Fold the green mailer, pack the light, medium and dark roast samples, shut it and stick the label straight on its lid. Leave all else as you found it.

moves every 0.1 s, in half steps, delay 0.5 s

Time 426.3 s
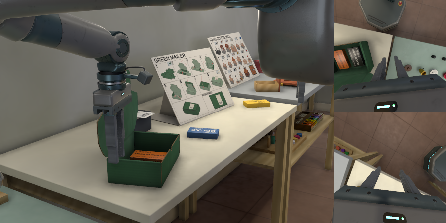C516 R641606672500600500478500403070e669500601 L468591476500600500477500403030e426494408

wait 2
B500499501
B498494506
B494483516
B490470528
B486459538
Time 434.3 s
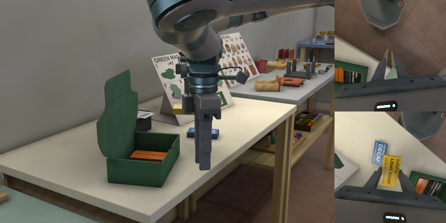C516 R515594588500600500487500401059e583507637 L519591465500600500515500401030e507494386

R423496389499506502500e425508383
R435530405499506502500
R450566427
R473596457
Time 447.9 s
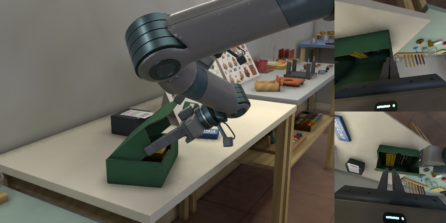C516 R506572538447584513477500403014e561517612 L485597504419555518478499402002e496519432

hold
L505496504501502498512
hold
hold
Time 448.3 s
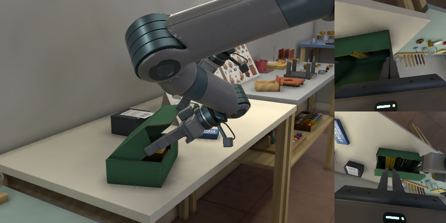C516 R508577538447584513477500403014e563521611 L484597504419555518478499402002e496519432

hold
L505496498
L525482494
L544468485
L540464461500500496500
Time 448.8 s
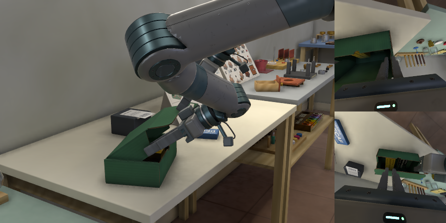C516 R508578538447584513477500403014e563522611 L485597504419556519477500403014e496519432

L517470442501502487500e510484404
L475482454504506467500e518458359
L445492482506510448500e517424356
L428494509509512436500e511398389
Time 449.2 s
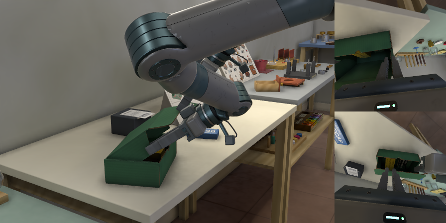C516 R508578538447584512477500403014e563522612 L486596504419556519477500403014e496518432

L427492522509512432500
L434490525510512434500
L441488524511510441500
L447488520510510448500
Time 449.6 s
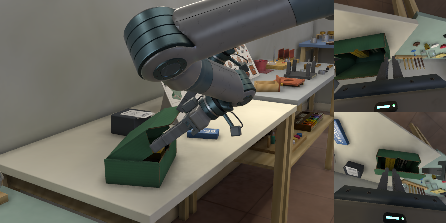C516 R508578538447584512477500403014e563522612 L489592497424562520476502403014e497516419

L449490521509508451500e491468520
L448494532508508453500e488500532
Re499494502 L449498541507508450500e481536551
L454508558507508455500
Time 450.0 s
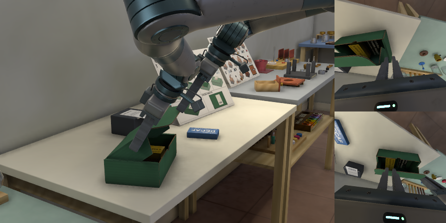C516 R508578537447584512477500403014e563522612 L477592498455585527473515405014e499499404

L464520585507508464500
L475540609506506476500
L484552624503502488500
L489558627
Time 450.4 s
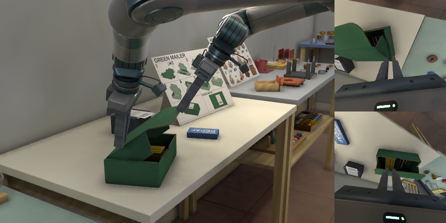C516 R508578537447584512477500403014e563521612 L466591502487593533475529408014e498492405

L498560622e499550638
L506556608
L523548581
R502506501 L533546554
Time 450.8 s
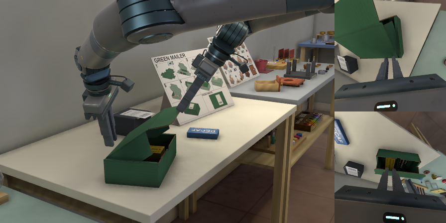C516 R508578537447584512477500403014e563521612 L458595517508593537478538410014e494501420

R498520499 L533546528
R494540499
R491558500 L520514505
R487570501
